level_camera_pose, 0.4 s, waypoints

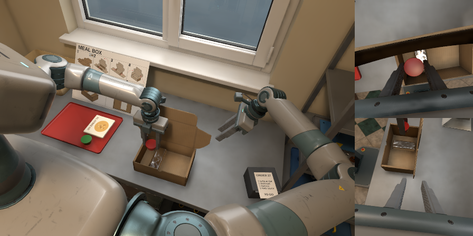R 212 748 614, -47 87 13, 31 3 95, 40. L -67 847 624, 0 100 0, 94 0 -34, 50. Base. Camera 968, 4 73 68, 100 -5 0
R553687403453587513531503595040 L483712406500600500594500466050 B500500500

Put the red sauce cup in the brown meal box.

L510714402500600500595500470047
